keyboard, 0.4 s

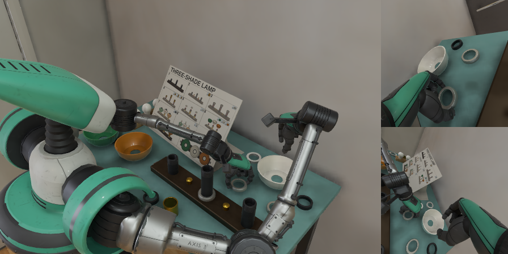R 257 552 705, 0 99 15, 0 -15 99, 15, tips 15 26 124, 16 68 126, 7 44 74, -10 40 66, -21 39 59. L 162 802 800, 1 100 1, -97 1 -25, 37, tips 15 -11 124, 15 -81 126, 6 -44 67, -10 -42 60, -21 -40 54. Base. Camera 823, -1 57 82, 100 1 0

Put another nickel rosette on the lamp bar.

L> a1 r5 x15
